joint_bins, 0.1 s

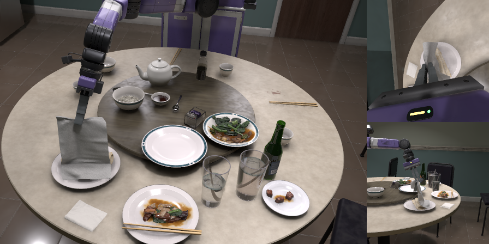R joints 51 98 -98 57 -93 67 89, 1019 -327 162, 38 -19 -90, -92 -20 -35, 7. Torso joints 314. Camera 1874 44 822, -81 -4 -59, -10 99 6

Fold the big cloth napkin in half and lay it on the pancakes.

131 126 129 129 131 128 116 12 128
